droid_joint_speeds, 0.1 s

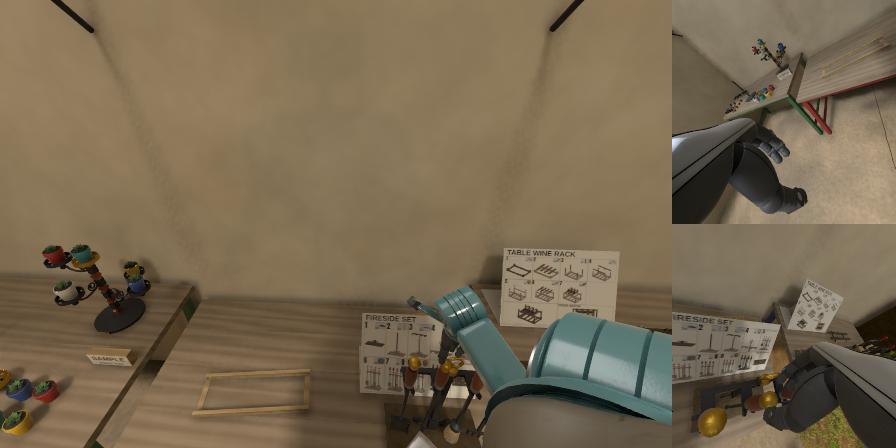R joints -22 15 33 121 0 -100 68, 196 -505 1104, 1 19 -98, -7 -98 -19, 35, tips 15 22 125, 21 72 125, 4 72 125. L joints -63 33 12 104 48 -8 -13, 95 419 983, 0 0 -100, -100 0 0, 49, tips 15 -15 124, 21 -79 126, 4 -79 125. Torso joints 627. Base. Head -41 33. Camera 79 -58 1706, 64 -55 -54, -65 -76 0

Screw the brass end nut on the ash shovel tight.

[-0.66, 0.43, 0.11, 0.06, 1.02, 1.03, -1.41, 0.63, 0.000, 0.000, 0.000, 0.000, 0.000, 0.000, 0.000, 0.000, 0.000, 0.00, -0.01, 0.00, 0.00, 0.00, -0.01, 0.00, 0.49, 0.000, 0.000, 0.000, 0.000, 0.000, 0.000, 0.000, 0.000, 0.000, 0.000, 0.000, 0.000, 0.00, 0.00, 0.00]
